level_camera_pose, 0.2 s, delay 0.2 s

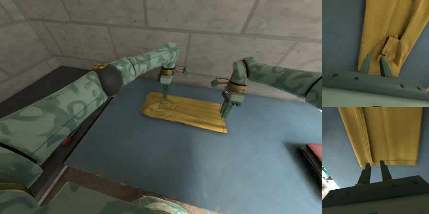R 301 429 330, -9 95 -31, 24 32 92, 27. L 27 422 459, -4 99 -13, -23 -14 -96, 26. Base. Camera 1298, 0 76 65, 100 0 0
R575607333491595469524532592027 L507605365496599487477486404026 B500500500

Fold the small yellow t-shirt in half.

R576599335494599484524517595034 L508598363498600493476493403034
